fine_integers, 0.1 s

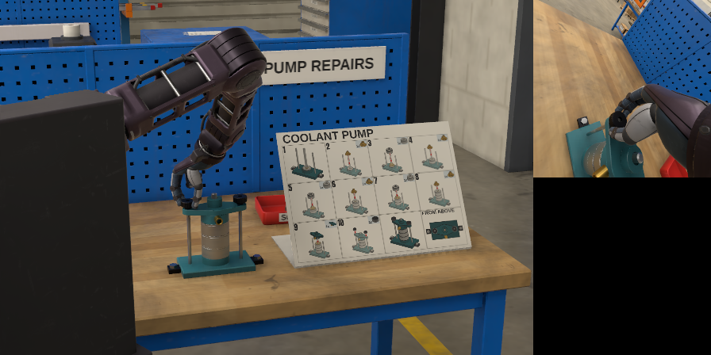R 249 -549 155, 0 0 -100, 99 11 0, 23, tips 13 21 104, 20 57 105, 6 56 105, -8 34 52, -17 33 47. Base. Camera -1015 493 712, 67 -68 -30, -71 -70 0
24864,-54892,15465,20935,23398,13,2274,1305,2100,10427,2025,5654,10513,570,5613,10481,-805,3377,5210,-1723,3285,4699,0,0,0

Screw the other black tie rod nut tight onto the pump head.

24863,-54857,15523,23542,20778,29,774,1405,4200,9827,1870,4514,10205,470,4614,10181,-807,3380,5057,-1719,3273,4564,3,7,0
